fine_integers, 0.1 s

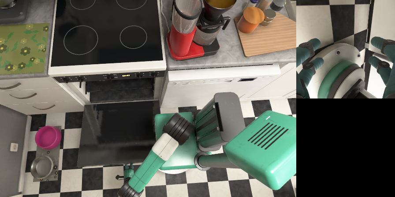R 347 132 233, 0 -73 -68, 0 -68 73, 79, tips 18 -47 146, 18 48 147, -18 48 147, -18 -48 147. Camera 215 147 1771, -2 -31 -95, -100 6 0
34715,13216,23281,23204,-73,-30,7913,1822,-4716,14639,1842,4797,14690,-1842,4846,14703,-1842,-4772,14683

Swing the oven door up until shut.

34706,13120,25679,23227,-91,-42,8255,1823,-4736,14637,1842,5192,14634,-1842,4974,14596,-1842,-4805,14675
